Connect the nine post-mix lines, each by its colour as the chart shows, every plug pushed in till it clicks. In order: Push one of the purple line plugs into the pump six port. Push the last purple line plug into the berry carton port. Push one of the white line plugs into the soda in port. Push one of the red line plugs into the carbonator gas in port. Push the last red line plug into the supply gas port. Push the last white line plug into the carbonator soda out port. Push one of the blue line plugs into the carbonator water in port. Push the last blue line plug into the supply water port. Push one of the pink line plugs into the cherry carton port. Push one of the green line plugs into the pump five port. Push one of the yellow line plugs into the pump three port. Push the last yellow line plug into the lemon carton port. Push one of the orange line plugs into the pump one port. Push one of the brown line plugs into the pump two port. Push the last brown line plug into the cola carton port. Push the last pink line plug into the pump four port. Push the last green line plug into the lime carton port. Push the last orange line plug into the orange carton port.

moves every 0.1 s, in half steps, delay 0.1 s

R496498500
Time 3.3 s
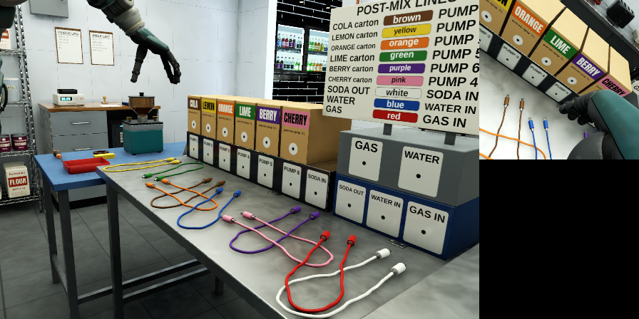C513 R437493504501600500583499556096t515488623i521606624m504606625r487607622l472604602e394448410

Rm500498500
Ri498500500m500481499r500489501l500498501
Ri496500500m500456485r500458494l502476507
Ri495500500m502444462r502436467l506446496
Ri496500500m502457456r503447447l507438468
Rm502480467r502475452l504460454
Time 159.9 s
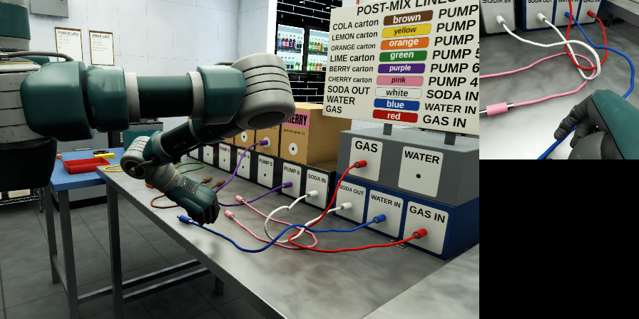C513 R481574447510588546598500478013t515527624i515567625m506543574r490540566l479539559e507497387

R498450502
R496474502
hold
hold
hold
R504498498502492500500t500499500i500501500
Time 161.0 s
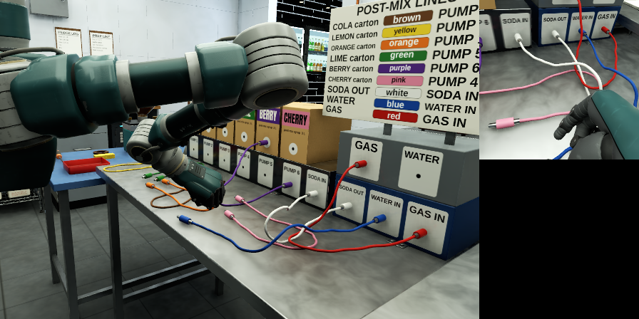C513 R484564446502586550600500495014t515527624i515567625m506543574r490540566l479539559e509487373

R521486491510464501500e500504386
R523486490510464503500e495520374
R525486488508464503500e486526381
R525484490508464501500e482522385
R527484490508464503500e475520397
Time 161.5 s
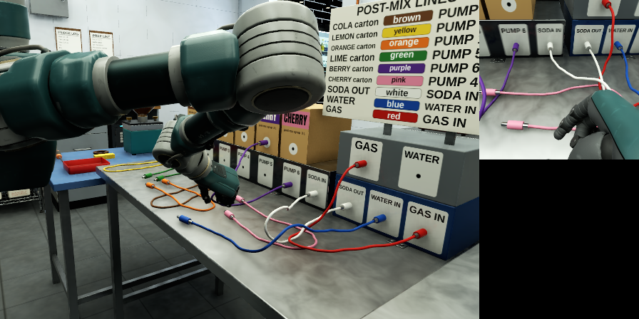C513 R489561443484582555596501527014t515526624i515568625m506543574r490540566l479539559e508487345

R529484488508466503500e472514414
R531482488508468503500e473504430
R529484486508472503500e476494446
R525488486506478504500e482486465
R519490487504484504500e486482477
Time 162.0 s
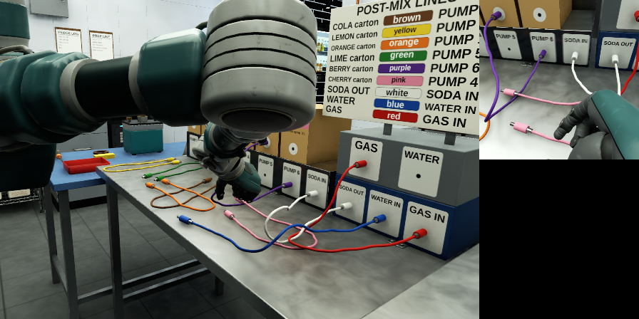C513 R497556439466578553584500555014t515526624i515568625m506543574r490540566l479539559e502489325

R511494491e491488489
Re496496494
hold
R496498502
B500500501
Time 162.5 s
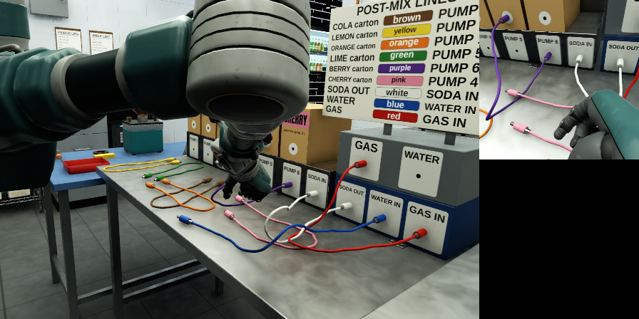C513 R500555437461576552580500560014t515526624i515568625m506543574r490540566l479539559e500487322

B497501510
B492501527
B486500545
B482500558
B480500562
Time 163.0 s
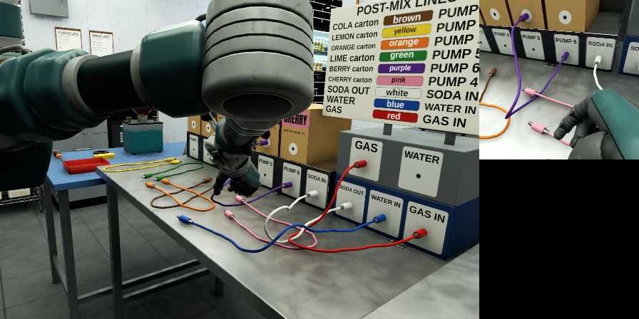C513 R492555445456576548574500567014t515526624i515568625m506543574r490540566l479539559e502487328

B482500559
B485500547
B491500530
hold
hold
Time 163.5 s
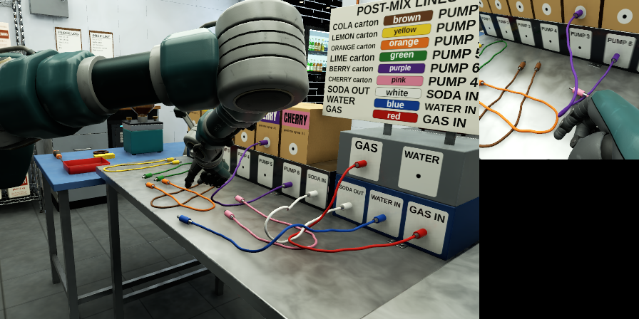C513 R474555457449576540562500579014t515526624i515568625m506543574r490540566l479539559e504487345

hold
hold
hold
hold
hold
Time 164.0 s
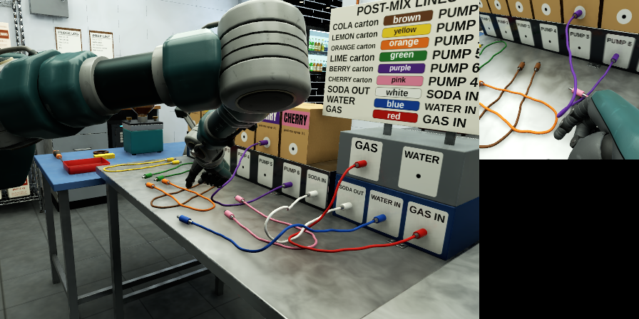C513 R475555457449576540562500578014t515526624i515568625m506543574r490540566l479539559e504487345

R496520500
R496540500e506552498
R496554498e506572494
R496556498e504572494
R496548498e502556496
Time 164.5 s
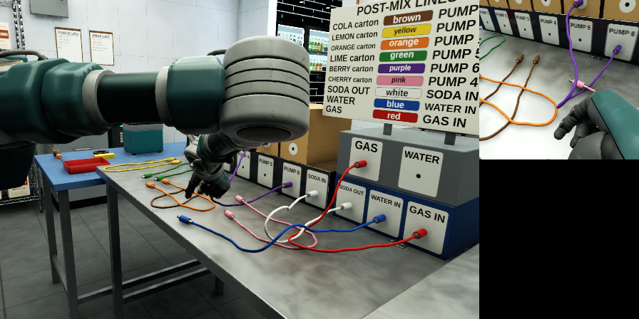C513 R474563457449577540562500578014t515526624i515568625m506543574r490540566l479539559e505495345

R496538500
R498520500
hold
hold
hold
hold
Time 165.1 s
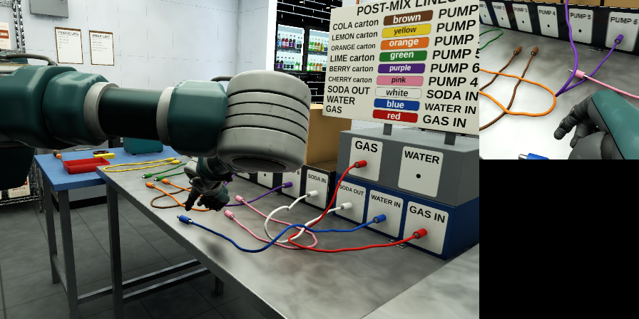C513 R474570456449577540562500578014t515526624i515568625m506543574r490540566l479539559e505504345

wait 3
R484518505500498500500e500526500
R475536510500496500500e499550510
R475544510500496500500e497556512
R482540507e496546504
R486530505e494540502
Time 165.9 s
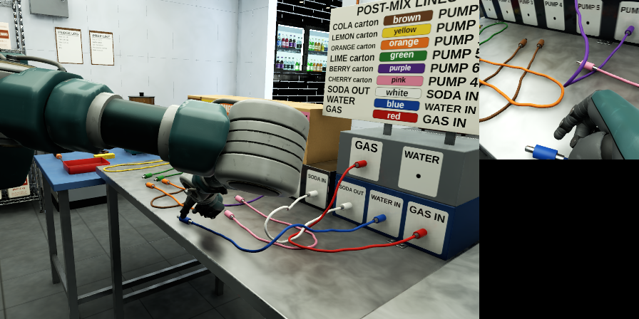C513 R471577458448577538560500580014t515527624i515568625m506543574r490540566l479539559e505512346

R492522503e496526498
R496516500e496520496
R498514500e496518494
hold
hold
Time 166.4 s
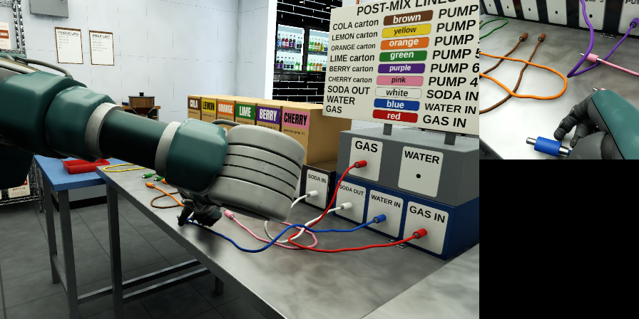C513 R470582459448576539560500580014t516526624i515567625m506543574r490540566l479539559e504519346

hold
Rt499503500i500498500
Rt499505500i500496500
hold
Rt499505500i500496500
Rt499505500i500495500
hold
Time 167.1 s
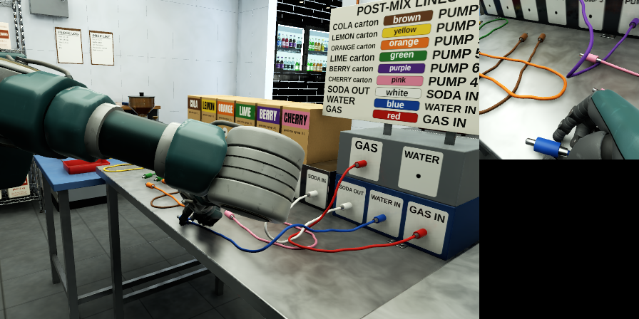C513 R470582459449576539560500580008t517530625i516564625m506543574r490540566l479539559e504519346

Rt498505500i500495500
Rt499502499i500498499
Rt499511496i501489496m500500498r500500499l500501499
Rt501520492i503480492m500500497r500500497l500500498
Rt501526489i504475489l501500497
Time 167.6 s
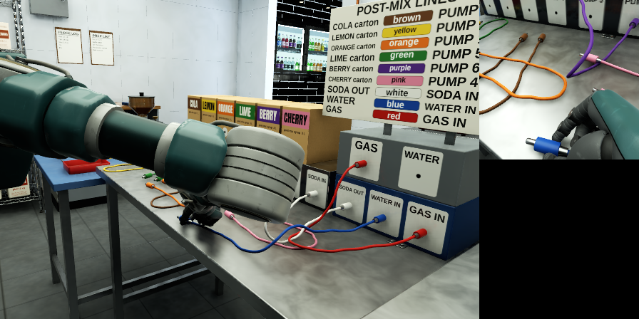C513 R470582459449576539560500580004t517533625i516561625m506543574r490540566l479539559e504519346

Ri504476490m500500497r500500497l501500497
Rt501524490m500500497r500500497
Rm500500497r500500497l500500498
Rm500500497r500500497l500500498
hold
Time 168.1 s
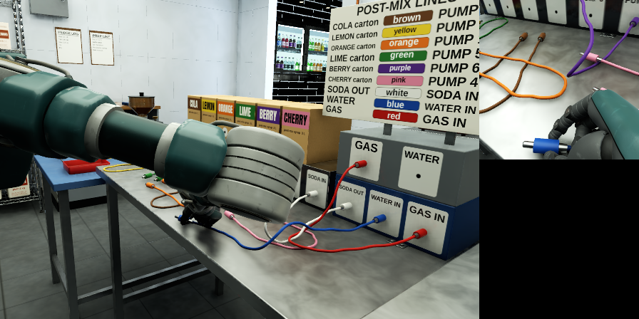C513 R470582459448576539560500580001t517536624i522561625m506544569r490540561l479539555e504519346

R498500500t502523491i498475489m500500497r500501497l500501498
R498488500
R500470500t504523491m500500497r500501498l500501498
R506444500500502498500t505516494i498482493m500500497r500501498
R516426499500506498500t505510497i497489496l500501499
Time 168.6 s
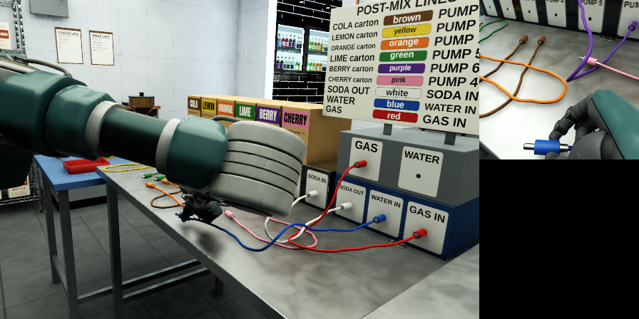C513 R470578459449577539560500580002t515535624i520560625m506544565r490541558l479540552e504518346

R540422501500516498500t505510497m500501498l500501499
R569426505500526500500i501490497r499501499
R583428506500532500500t501511497l500501499
R589430506500534498500e499462482
R589434506498534498500e499464490
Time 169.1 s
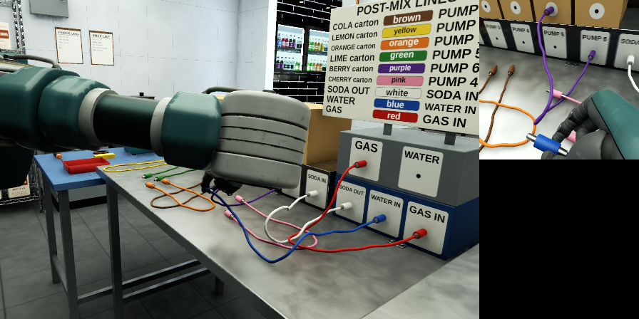C513 R486559460458577548575500566004t519534624i515561625m506545562r490542556l478542551e504508341

R590436504498534498500
R592440502498536500500t499511497r500501500
R596450497498538500500
R598458493500540498500
R597468489500540498500t499514495i502487495
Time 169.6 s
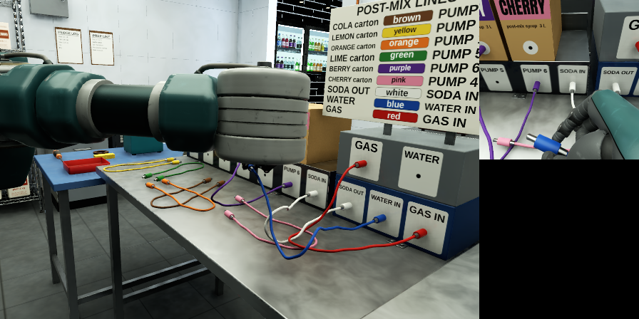C513 R512544460475577558592501538003t518534625i515561625m506545562r490543556l478542551e504501340

R595478485498540498500t500512496i502488496
R593486482498540498500
R591490478498540498500t500512496
R586492472498540498500t500511497i502489497e503494512
R582492468498540498500t500513495i502487495e503494512
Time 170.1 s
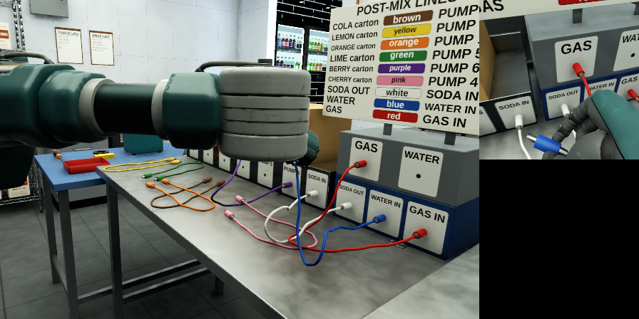C513 R538539455498578562600500503003t518534624i516561625m506545562r490543556l478542551e505500341

R576492465498540498500t500516494i503484494e503496512
R569494459498540500500t499514495i502486495e503500510
R567492455500542498500t500516495i503484495e503498510
R565494451498542498500t499510497i501489497e503498512
R563496454498540500500t500513496i502487496e503496516
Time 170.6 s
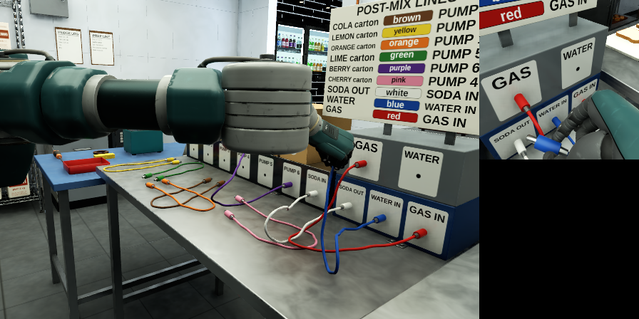C513 R557538445518579559596500471003t517535624i516561625m506545562r490543556l478542551e505499344

R563496456498540500500t500516494i502484494
R565498457498540500500t500511496i502489496
R567500459498540498500t500512496i502488496
R565506461498540500500t500510497i502489497
R562506466498538500500t500512496i502488496
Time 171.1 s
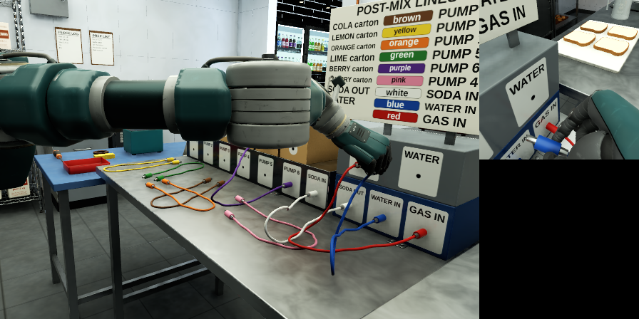C513 R578538432539580546577500436003t517534624i516561625m506545562r490543556l478542551e506499349

R558504472500534500500
R547504477500526498500t500511497i501489496
R533504482500520498500
R515502491498512500500
R502498498
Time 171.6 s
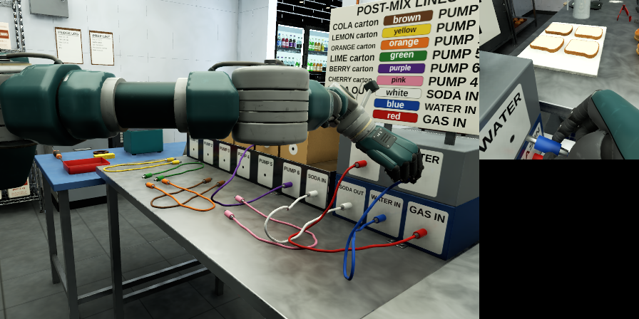C513 R591540425549580535559500419004t517534624i515561625m506545562r490543556l478542551e507499358

hold
hold
hold
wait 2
R501498510496500506500
R505500518493500513500
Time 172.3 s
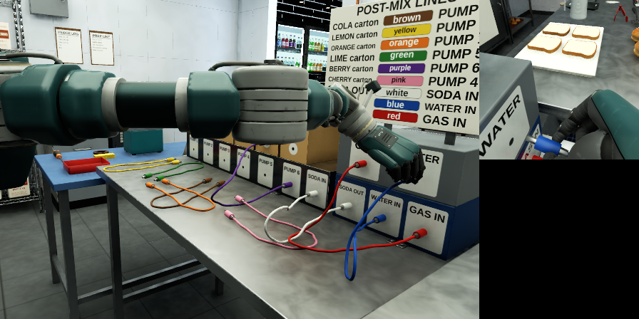C513 R591540425549580534558500418004t517534624i515561625m506545562r490543556l478542551e507499360

R507500522491500513500
R505500516493500511500
R505498508
R504498504
R504498506
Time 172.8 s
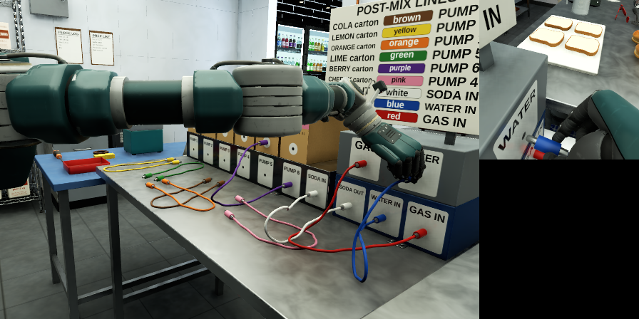C513 R593540429541586530558501418004t517534624i515561625m506545562r490543556l478542551e507499369

R504498506
R504498506498500500500
R502498504
hold
R498498502t501514496i502487496
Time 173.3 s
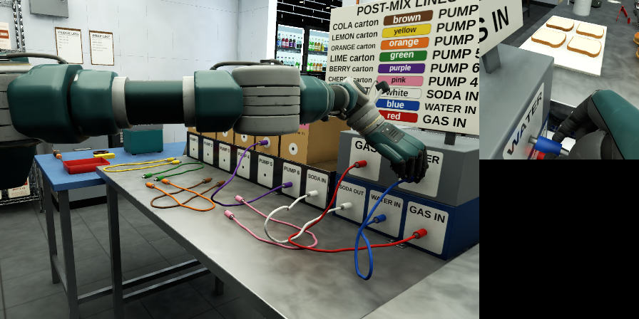C513 R595540430541587529558500418004t516534624i515561625m506545562r490543556l478542551e507499372

Rt502516494i503484494
Rt502519493i503482493
Rt503521492i504479492
Rt503523491i504477491
Rt503524490i504476490
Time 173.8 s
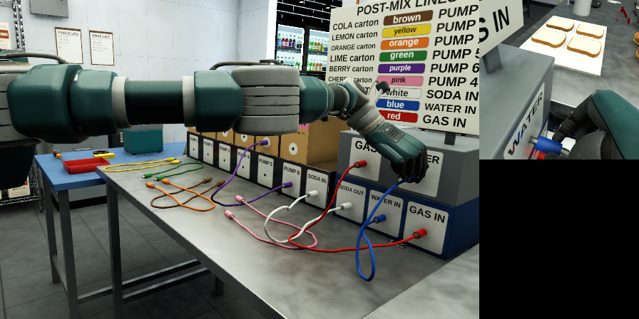C513 R595540430541587529558500418003t516535624i516561625m506545562r490543556l478542551e507499373

hold
Rt503526489i504474488
R496494504t505536480i502462477m500500501l500500501
Rt506538478i503460475
R498492504t507540478
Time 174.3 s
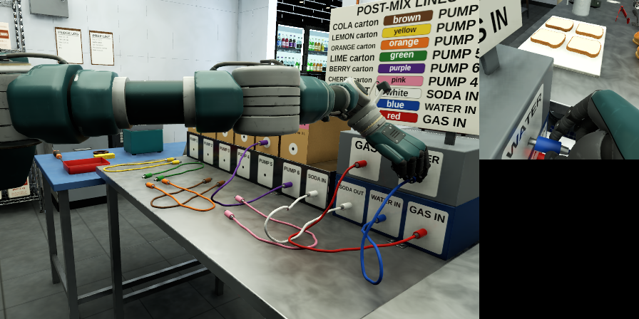C513 R595540430541587529558500418002t515536624i518561625m506545562r490543556l478542551e507499373

R502494504t507539478l501500500
R502496506502502500500
R503498510502504500500
R503498514500506498500
R503498514500506498500
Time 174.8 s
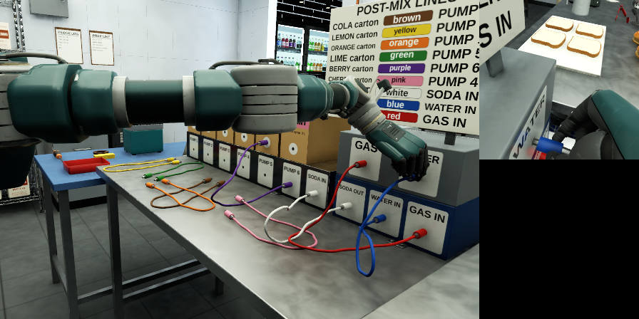C513 R596540431541586529556501417001t514536624i515561625m506545563r490543556l478542551e507499375

R503498516500506498500
R503498518500506500500
R503498516500504500500t510538478
R501498514
R501500512t512536480
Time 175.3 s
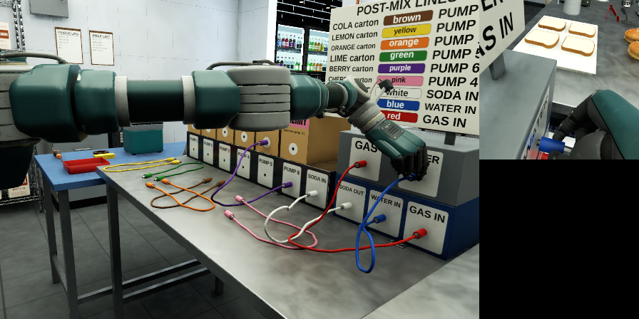C513 R597539432543587525551500414000t512538623i515563625m506545563r490543556l478542551e505499382

R501500512502498498500
hold
hold
R499496508t510535480i510456474
hold
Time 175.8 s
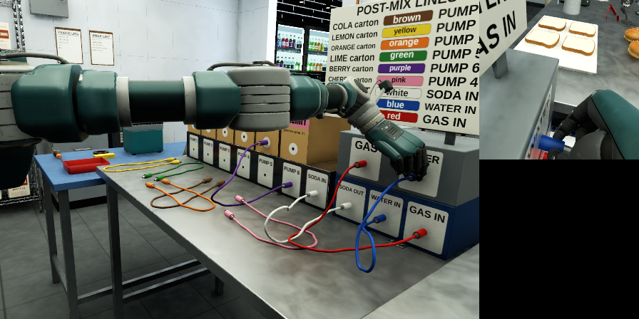C513 R597540433543587526551500414000t514539623i515564625m506545563r490543556l478542551e505499383

R496496506t505519492i504475490
R492496505t501500500i500499500
R492496505t500499500i500501500
Rt500499500i500501500
R484490495t500497500i500500499
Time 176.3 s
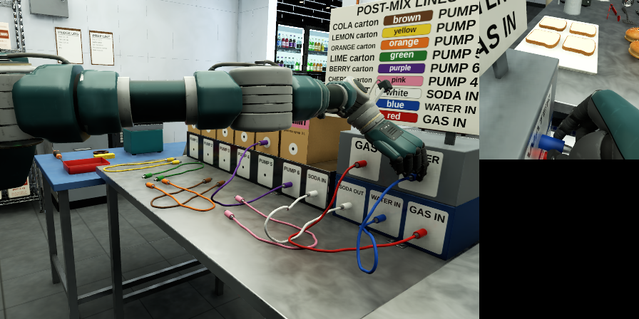C513 R597540433543586526551500414002t514538623i515567626m506545563r490543556l478542551e506499381

R469476484500498500500t500496500i501500499
R450466477500492500500t501490501i501501499m500500502r500498503l501498502
R433470481502482498500m500500506r500497504l500499503
R425480489502472498500t501493501i500501500r500498506l501498506
R424492497502468498500t500496501i500498500m500500506l500500504
